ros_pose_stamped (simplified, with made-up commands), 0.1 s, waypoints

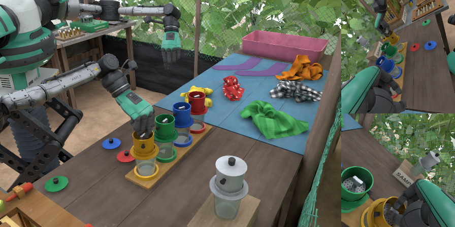R 471 -223 169, -1 -1 -100, 90 -43 0, 2, tips 14 35 124, 16 58 126, 6 45 63, -10 42 56, -22 42 51. L 508 196 220, 0 0 -100, 0 100 0, 5, tips 15 -32 124, 15 -61 125, 6 -44 74, -10 -40 66, -21 -39 60. Base. Camera 611 -924 649, -7 86 -51, 100 7 -1
right_pose: {position: {x: 0.4708, y: -0.2227, z: 0.1686}, orientation: {x: 0.845, y: 0.535, z: -0.004, w: 0.002}}
right_gripper: {position: 0.0016}
right_thumb: {thumb_x: 0.0140, thumb_y: 0.0348, thumb_z: 0.1244}
right_index: {index_x: 0.0160, index_y: 0.0578, index_z: 0.1258}
right_middle: {middle_x: 0.0065, middle_y: 0.0450, middle_z: 0.0631}
right_ring: {ring_x: -0.0105, ring_y: 0.0422, ring_z: 0.0561}
right_little: {little_x: -0.0220, little_y: 0.0420, little_z: 0.0507}
left_pose: {position: {x: 0.5076, y: 0.1964, z: 0.2204}, orientation: {x: 0.000, y: -1.000, z: 0.001, w: 0.001}}
left_gripper: {position: 0.0049}
left_thumb: {thumb_x: 0.0148, thumb_y: -0.0324, thumb_z: 0.1245}
left_index: {index_x: 0.0154, index_y: -0.0612, index_z: 0.1254}
left_middle: {middle_x: 0.0061, middle_y: -0.0435, middle_z: 0.0738}
left_ring: {ring_x: -0.0101, ring_y: -0.0398, ring_z: 0.0661}
left_little: {little_x: -0.0215, little_y: -0.0393, little_z: 0.0596}
base: {forward: 0.0000, left: 0.0000, turn_left: 0.000}

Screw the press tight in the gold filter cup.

right_pose: {position: {x: 0.4704, y: -0.2227, z: 0.1749}, orientation: {x: 0.785, y: 0.620, z: -0.005, w: 0.000}}
right_gripper: {position: 0.0033}
right_thumb: {thumb_x: 0.0140, thumb_y: 0.0338, thumb_z: 0.1243}
right_index: {index_x: 0.0159, index_y: 0.0590, index_z: 0.1258}
right_middle: {middle_x: 0.0064, middle_y: 0.0450, middle_z: 0.0630}
right_ring: {ring_x: -0.0096, ring_y: 0.0413, ring_z: 0.0571}
right_little: {little_x: -0.0213, little_y: 0.0411, little_z: 0.0511}
left_pose: {position: {x: 0.5072, y: 0.1965, z: 0.2206}, orientation: {x: -0.003, y: -1.000, z: 0.000, w: 0.001}}
left_gripper: {position: 0.0051}
left_thumb: {thumb_x: 0.0150, thumb_y: -0.0325, thumb_z: 0.1245}
left_index: {index_x: 0.0151, index_y: -0.0619, index_z: 0.1253}
left_middle: {middle_x: 0.0061, middle_y: -0.0435, middle_z: 0.0740}
left_ring: {ring_x: -0.0101, ring_y: -0.0397, ring_z: 0.0661}
left_little: {little_x: -0.0211, little_y: -0.0391, little_z: 0.0597}
base: {forward: 0.0008, left: 0.0003, turn_left: -0.001}
